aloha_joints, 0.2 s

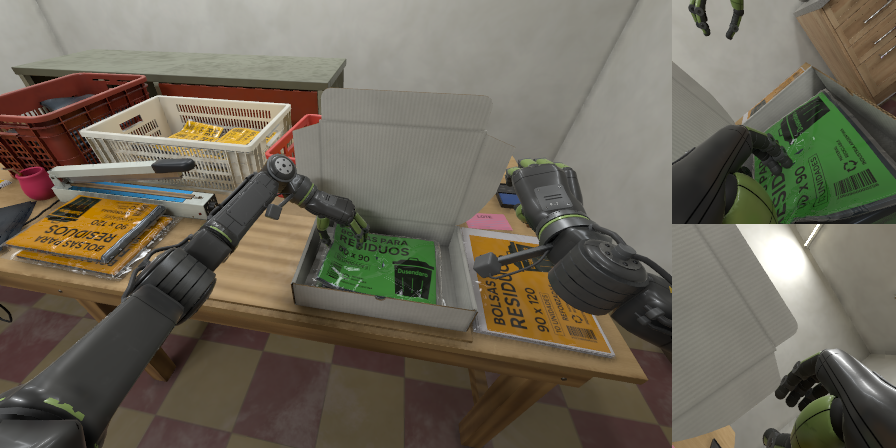R joints 66 58 -67 125 -5 -63 60, 578 -227 1058, 80 -20 -57, 61 27 75, 31, tips 15 24 124, 21 70 125, 4 70 125, -13 71 122, -28 73 109. L joints 64 16 -40 46 93 -84 -75, 597 76 872, 1 -26 -97, 3 97 -26, 55, tips 15 -8 123, 23 -78 126, 7 -78 126, -10 -41 64, -22 -40 58. Torso joints 368. Base. Head 10 40. Camera 107 14 1346, 75 13 -64, 17 -99 0
[1.124, 0.271, -0.699, 0.798, 1.620, -1.466, -1.317, 0.57, 0.015, -0.008, 0.123, 0.023, -0.078, 0.126, 0.007, -0.078, 0.126, -0.010, -0.041, 0.064, -0.022, -0.040, 0.058, 1.146, 1.019, -1.173, 2.180, -0.082, -1.107, 1.054, 0.33, 0.015, 0.024, 0.124, 0.021, 0.070, 0.125, 0.004, 0.070, 0.125, -0.013, 0.071, 0.122, -0.028, 0.073, 0.109, 0.368, 0.000, 0.000, 0.000, 0.173, 0.698]

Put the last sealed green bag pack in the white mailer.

[1.129, 0.272, -0.703, 0.799, 1.615, -1.471, -1.310, 0.56, 0.015, -0.010, 0.123, 0.024, -0.078, 0.126, 0.007, -0.078, 0.126, -0.010, -0.041, 0.066, -0.021, -0.040, 0.059, 1.234, 0.863, -1.154, 2.129, -0.014, -1.200, 0.964, 0.33, 0.015, 0.024, 0.124, 0.021, 0.070, 0.125, 0.004, 0.069, 0.125, -0.013, 0.071, 0.122, -0.028, 0.073, 0.109, 0.368, 0.000, 0.000, 0.000, 0.173, 0.698]
